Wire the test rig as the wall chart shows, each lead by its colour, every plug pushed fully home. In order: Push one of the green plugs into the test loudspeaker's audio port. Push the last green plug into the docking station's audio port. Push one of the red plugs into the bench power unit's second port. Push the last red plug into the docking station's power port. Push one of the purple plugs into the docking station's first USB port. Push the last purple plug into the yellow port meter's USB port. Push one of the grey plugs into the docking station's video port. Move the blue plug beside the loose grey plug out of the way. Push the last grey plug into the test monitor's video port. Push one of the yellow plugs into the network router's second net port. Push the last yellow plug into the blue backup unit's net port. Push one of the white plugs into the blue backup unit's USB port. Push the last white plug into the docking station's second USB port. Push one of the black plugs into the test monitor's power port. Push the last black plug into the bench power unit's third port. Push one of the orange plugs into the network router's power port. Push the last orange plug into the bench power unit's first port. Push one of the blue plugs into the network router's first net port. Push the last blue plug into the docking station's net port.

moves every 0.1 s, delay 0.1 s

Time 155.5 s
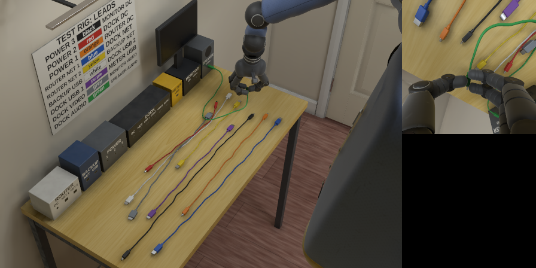C544 R547826647497598521401500490001t500486659i515507660m485511661e641685618

R457492474500481500500
R456495473500481500500
R456497474500481501500
R456499475500481501500t500507497m500493496
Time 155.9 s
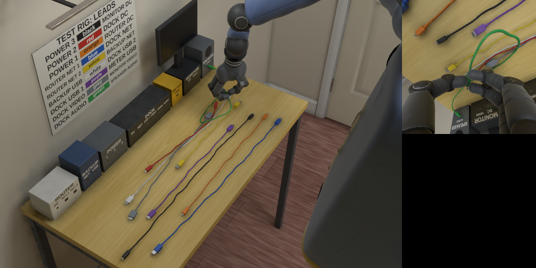C544 R527823636491598519408499461000t500486659i515506660m485510662e629684619

R454502477500481501500t500507496e464503497
R453504481500481501500
R453508487500481501500t500506497i500496498
R454512492500481501500
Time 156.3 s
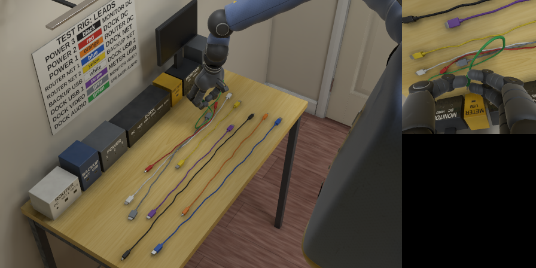C544 R506825627485598515423499436000t500486659i515506660m485510662e613686618

R461513499500481501500
R470512504501482501500t500507496i500495497
R481509506501489501500m500492496
R489506505t500508496i500494497e485505495
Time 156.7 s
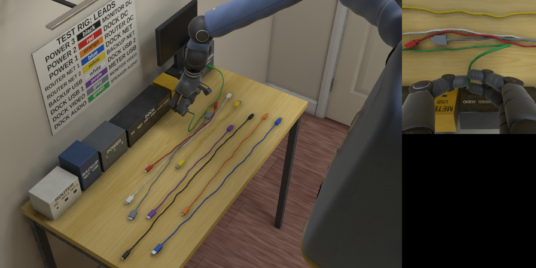C544 R488831626482598510445498417000t500486659i515507660m485510662e598690614

Rt500507496i500495497m500493496
Rt500506497i500496498
hold
hold
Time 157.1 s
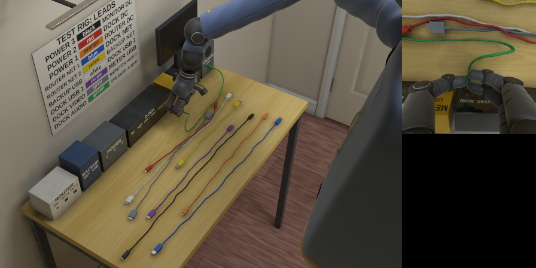C544 R485833628481598510447498415000t500486659i515507660m485510662e595690613

R500499499
hold
R496499501
R489500505
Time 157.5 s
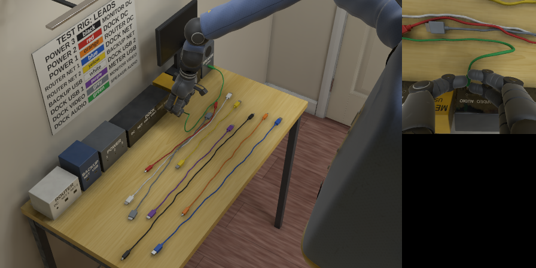C544 R485833628481598510447498415000t500486659i515507660m485510662e594691613

R487500507
R491500504
R495499502
R497498501
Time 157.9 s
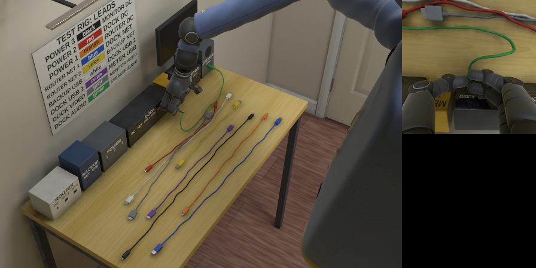C544 R481834631481598509447498415000t500486659i515507660m485510662e590692612

R497498501
R497498501
R497498501500500500500t500507496i500495497
Rm500492495
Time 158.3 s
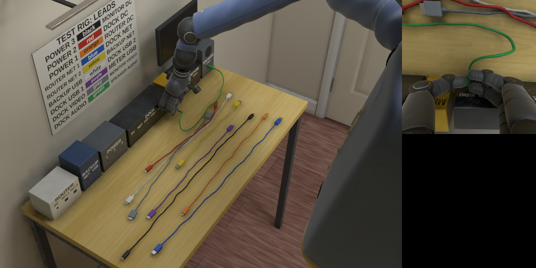C544 R480834631481598509447498415000t500486659i515507660m485511662e589692611

Rt500508496i500494497
hold
hold
R498498501t500507496i500495497
R496498502501500501500
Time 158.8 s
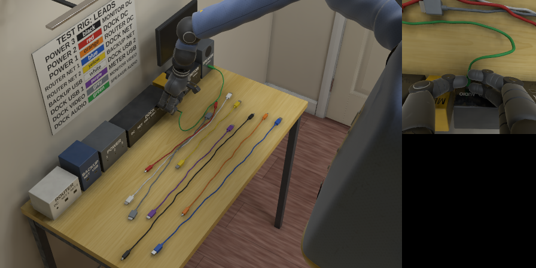C544 R479834632481598509447498415000t500486659i515506660m485511662e588692611

R495497502503500506500t500506497m500493496
R496497502506500511500i500496498
R496497502508500513500
R496496502508500513500t500505497m500494496e524505505
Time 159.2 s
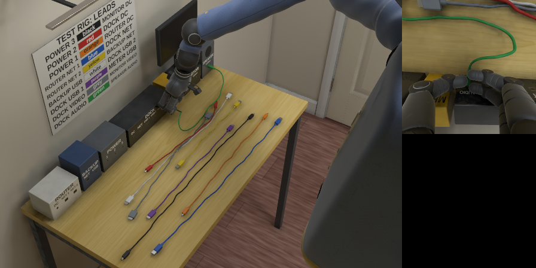C544 R478834632474595514448498415000t500486659i515506659m485511662e594693612

R494496502508500513500e523504504
R494497501508500514500
R495496501508500514500m500499500
R494496502507500513500i500497500
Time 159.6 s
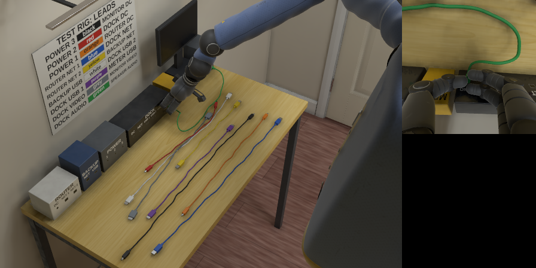C544 R477834633457587525448499415000t500486659i515506658m485505658e605695615

R494496503505500509500
hold
hold
R497497500t500507497i500496501m500499500
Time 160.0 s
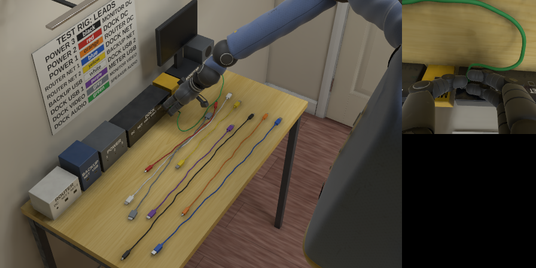C544 R477833633448579531448499414000t500486659i515506657m485505659e611698615

R501497498t500508495i500495500m500498499
R503497498t500504496i500500501m500503500
R504495497t500495499i500510501m500512501
R504492496t500490500i500516501m500518502
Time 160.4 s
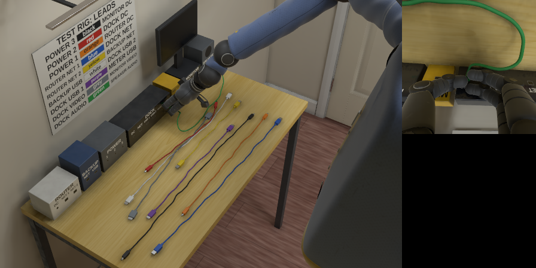C544 R478833633447579531448499415000t500486659i515506659m485504658e612698615

R505490494500499500500t500489501i500515501m500515502
R504488488499493498500m500509501e503491502
R502486482498486496500e500486503
R499486475498483495500e498485503
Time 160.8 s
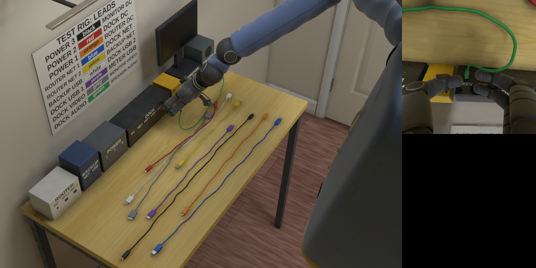C544 R479829630447580528452499412023t500476659i515522660m485521660e615695616

R497489471498482495500e494488502
R494490469498482494500
R493492468499483494500
R492494468499483494500
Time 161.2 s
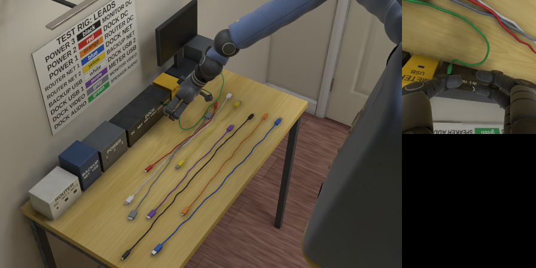C544 R478825618447584512477499403026t500475659i515523660m485523660e613689617

R491495468499482494500
R490496468500482494500e472493496
R490497468500483494500e469493495
R489497468500483494500e469494494
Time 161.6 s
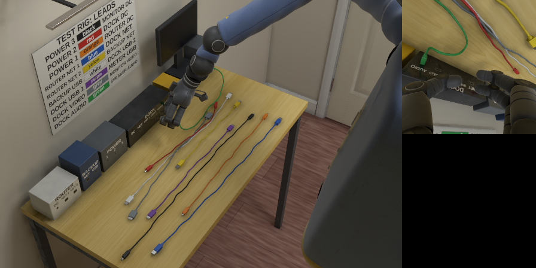C544 R474824604453588499503500400026t500475659i515523660m485523660e604685616

R490499468501483494500e468494493
R489499469502483495500
R489501469502483495500
R489503469502483494500
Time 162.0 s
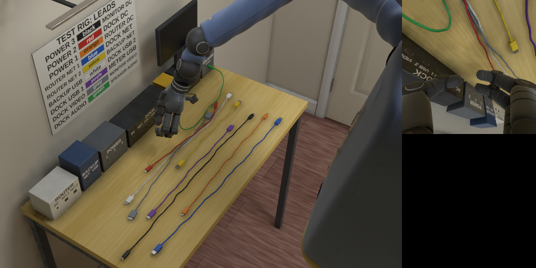C544 R469824590462592489529500404026t500475659i515523660m485523660e591682614

R489504468502483495500
R490507468503483495500e460498484
R492509471504483495500e457498482
R492509475504483495500
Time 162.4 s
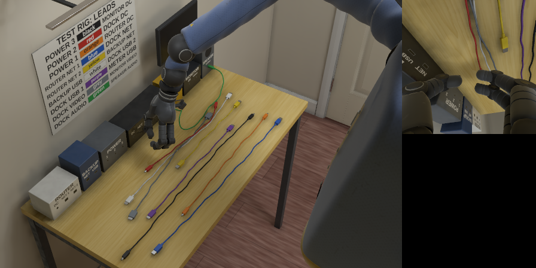C544 R465827577473595483553500415026t500475659i515523660m485523660e575681608

R494509481504483496500
R496507487503486497500
R499505491502491498500
R500501495501495499500
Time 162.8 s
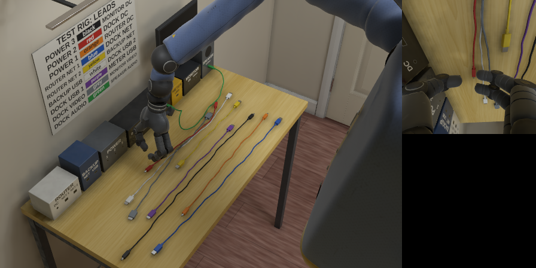C544 R462831569483597483572500430026t500475659i515523660m485523660e561680602

hold
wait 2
R500499499
hold
R501500499
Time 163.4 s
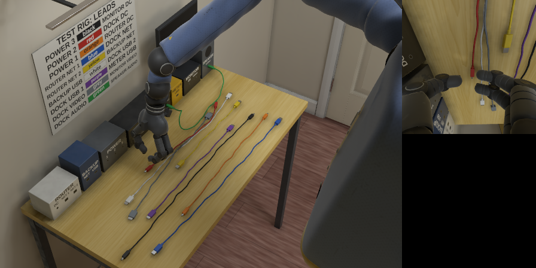C544 R461832568485597483575500434026t500475659i515523660m485523660e559680601

hold
hold
R500498499
hold
R500501499
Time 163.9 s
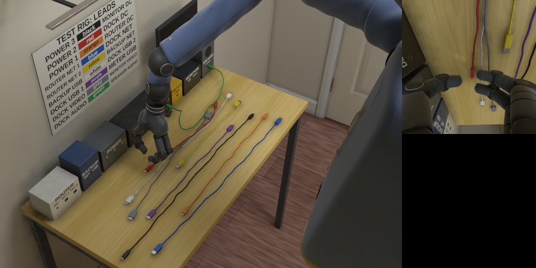C544 R461832568485597483575500434026t500475659i515523660m485523660e559680601

R499512496501497500500
R498523494501495500500
R498522496
R499514498500499500500
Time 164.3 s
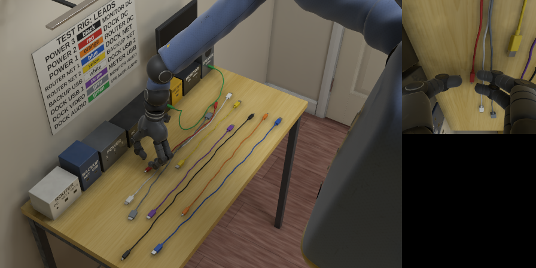C544 R461839567486597483578500437026t500475659i515523660m485523660e556684599

R500507499
R501502498
hold
R502499498t500503500
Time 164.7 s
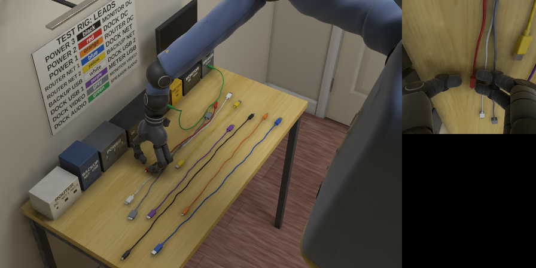C544 R461843566486597482578500438026t500475659i515523660m485523660e555687597

R502499497t500505499i500498499m500498499
R503499497i500496500m500496500
R503498497t500501499i500499499m500499499
R502498497t500502498i500498499m500498499
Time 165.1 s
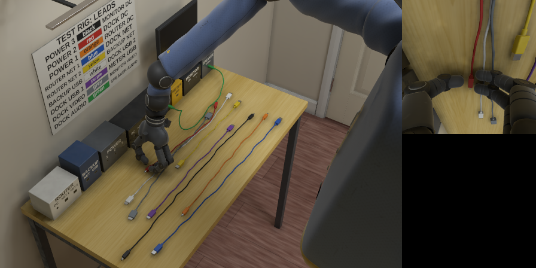C544 R462843566486597483578500437019t500479658i515521660m485521660e556687597

Rt500499500i500499500m500499500
Rt500501500i500498500m500497500
R501499499t500503501i500496501m500496501
Rt500504501i500496501m500496501
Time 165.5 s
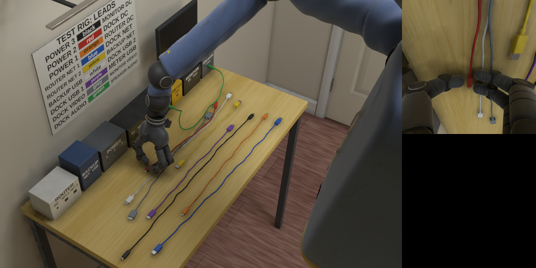C544 R462843565486597483578500437017t500480658i515519659m485519659e556687598

Ri500496501m500496501
Rt500503500i500495500m500495500
Rt500503500i500495500m500494500
Rt500504500i500495500m500494500
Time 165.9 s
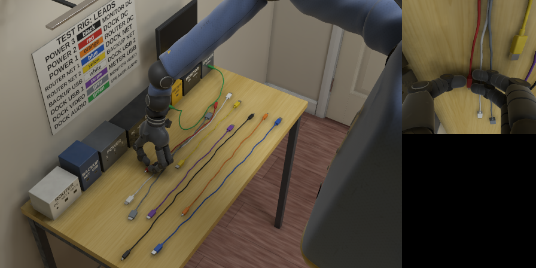C544 R462843565486597482578500437007t500484658i515514660m485513660e556687598

Rt500504500i500495500m500495500
Rt500499500i500495500m500499499
Ri500495500
Ri500494499
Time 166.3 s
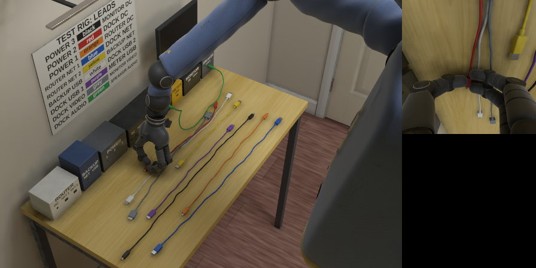C544 R462843565486597482578500437003t500485659i515510661m485511661e556687598

Ri500494499m500500499
Rt500503499i500499499m500498499
Rt500505498i500498498m500496498
hold
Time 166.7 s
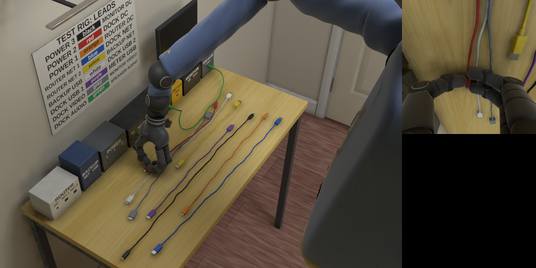C544 R462843565486597483578500437002t500484659i515507661m485511660e556687598

R500497498e497499498
R500494498i500497498
R500491499t500505498m500495498
R501488499i500496497m500494497
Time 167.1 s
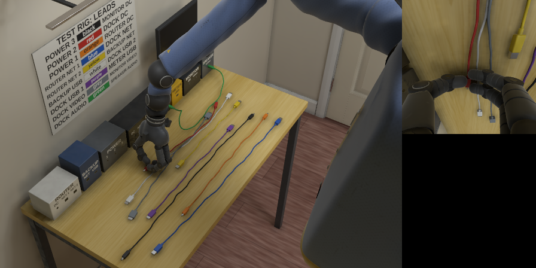C544 R462842565486597482578500438002t500485658i515507660m485511661e556686598

R501485499t500506497
R501484499i500495497m500493497
R500488498t500507497
Rt500507496i500494496m500492496
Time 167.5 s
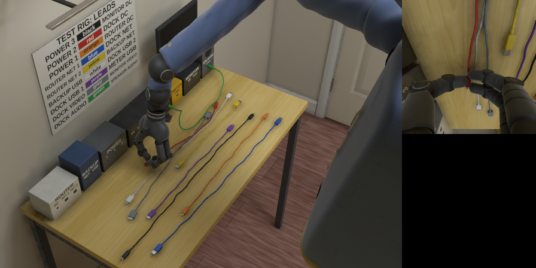C544 R462836565486597483578500437001t500485659i515507660m485511661e557682599

R500498499
R500498499
hold
hold
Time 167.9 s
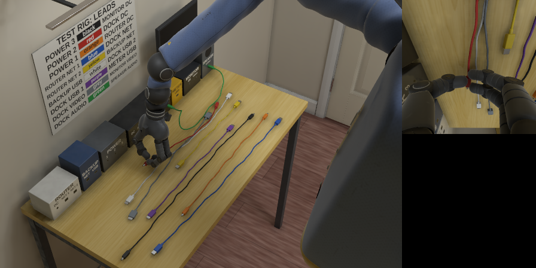C544 R462835565486597482578500437001t500486659i515507661m485512661e557681599

hold
hold
hold
R493491485
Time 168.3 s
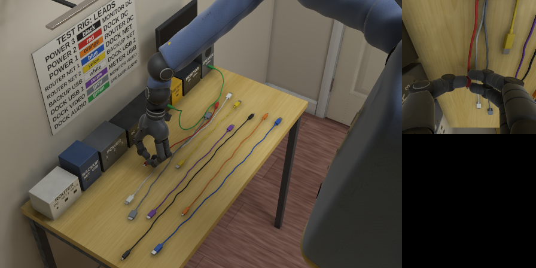C544 R462835565486597482578500437001t500486659i515507660m485512662e557681599

R485484470
R479483458e474497484
R477487452e471497480
R475490451
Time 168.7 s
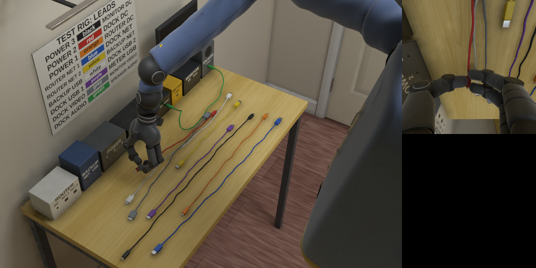C544 R455830552486597482578500437001t500486659i515507660m485512662e551680596

R475493451
R476495451
R476495451e469507472
R475496451e469506470
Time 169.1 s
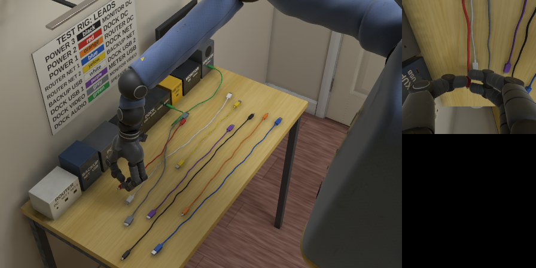C544 R443828531486597482578500437001t500486658i515507660m485512662e539681586

R476497452e470508469
R479498459e475508472
R484497470500501501500
R496496491500508500500
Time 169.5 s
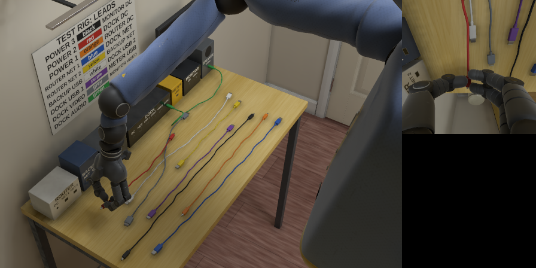C544 R433827512486597483578500437001t500486658i515507660m485512662e526683573

R506493511500515500500
R510493523499518501500
R511493525499519501500
R512495525500519500500
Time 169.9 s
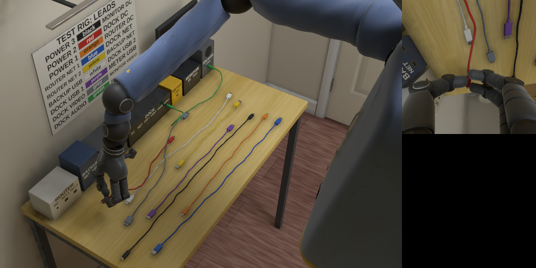C544 R435825518482597486562500421001t500486658i515507660m485512662e530685577

R511496524500519500500e516502515
R511497526500519500500
R511497526500518500500
R512498526500518500500
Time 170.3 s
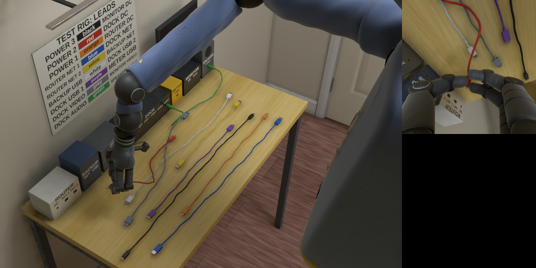C544 R440824530478597491536500407001t500486658i515507660m485512662e538685585

R511497526499518500500
R511499526500519500500
R511500526500519500500
R509501526500518500500e514505509
